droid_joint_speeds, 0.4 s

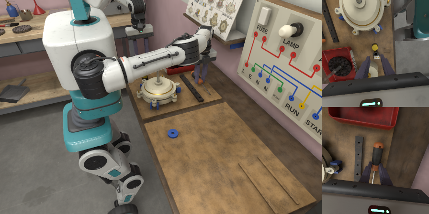R joints 93 -3 -107 49 -76 79 -38, 565 8 29, 1 0 -100, 100 -3 1, 27. L joints 110 55 -98 136 104 -88 -11, 306 189 127, 1 0 -100, -100 2 -1, 40. Torso joints 362. Base. Camera 68 -761 649, 25 70 -67, 94 -35 -2

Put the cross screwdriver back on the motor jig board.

[0.00, 0.00, 0.00, 0.00, 0.00, 0.00, 0.00, 0.61, 0.00, 0.00, 0.00, 0.00, 0.00, 0.00, 0.00, 0.69, 0.000, 0.000, 0.000, 0.000]
